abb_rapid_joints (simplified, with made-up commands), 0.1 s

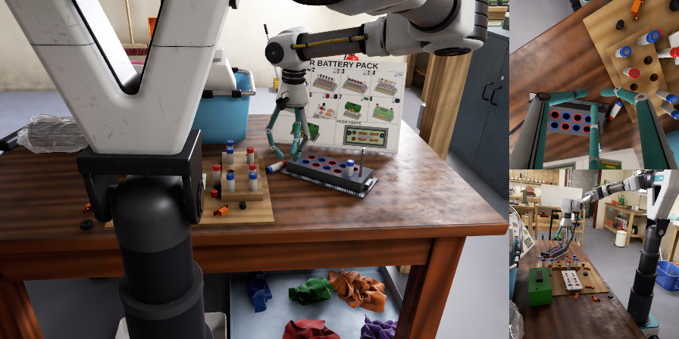R joints 66 47 -90 104 69 -76 22, 546 -222 108, 1 0 -100, 80 60 1, 30, tips 0 -21 199, 18 11 199, -19 11 200. Torso joints 480. Base. Camera -447 -154 596, 88 2 -47, 3 -100 0
MoveAbsJ [65.9,47.3,-90.2,103.8,68.8,-76.4,22.2], v10, fine, tool0;
g_MoveTo 30.3;
Set_thumb [0.0,-21.5,199.2];
Set_index [18.5,11.0,199.4];
Set_middle [-18.7,11.1,199.5];
Set_torso [480.0];
Set_base [0.0,0.0,0.0];

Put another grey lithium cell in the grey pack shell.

MoveAbsJ [66.1,39.6,-90.9,103.4,67.6,-78.9,30.2], v400, fine, tool0;
Set_thumb [0.0,-21.5,199.1];
Set_index [19.3,11.8,199.4];
Set_middle [-18.6,10.9,199.6];
Set_torso [479.0];
